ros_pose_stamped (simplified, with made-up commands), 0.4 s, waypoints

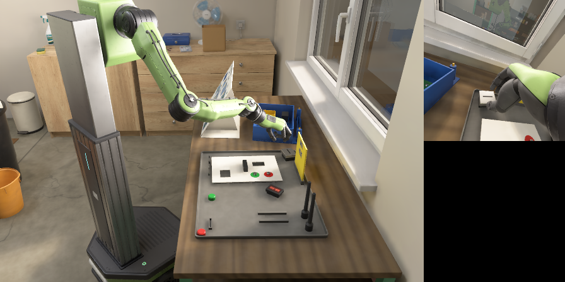R 473 -526 104, 31 -4 -95, 53 -82 21, 29, tips 15 25 125, 24 69 126, 6 68 126, -10 40 66. Base. Camera -589 -1298 825, 57 65 -49, 74 -67 -2
pose: {position: {x: 0.4734, y: -0.5261, z: 0.1043}, orientation: {x: 0.943, y: 0.293, z: 0.145, w: 0.066}}
gripper: {position: 0.0285}
thumb: {thumb_x: 0.0149, thumb_y: 0.0249, thumb_z: 0.1247}
index: {index_x: 0.0236, index_y: 0.0686, index_z: 0.1257}
middle: {middle_x: 0.0058, middle_y: 0.0683, middle_z: 0.1255}
ring: {ring_x: -0.0103, ring_y: 0.0400, ring_z: 0.0656}
base: {forward: 0.0000, left: 0.0000, turn_left: 0.000}

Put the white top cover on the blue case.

pose: {position: {x: 0.4730, y: -0.5261, z: 0.1039}, orientation: {x: 0.943, y: 0.293, z: 0.146, w: 0.067}}
gripper: {position: 0.0283}
thumb: {thumb_x: 0.0151, thumb_y: 0.0248, thumb_z: 0.1246}
index: {index_x: 0.0235, index_y: 0.0685, index_z: 0.1258}
middle: {middle_x: 0.0058, middle_y: 0.0684, middle_z: 0.1256}
ring: {ring_x: -0.0103, ring_y: 0.0407, ring_z: 0.0654}
base: {forward: 0.0000, left: 0.0000, turn_left: -0.044}
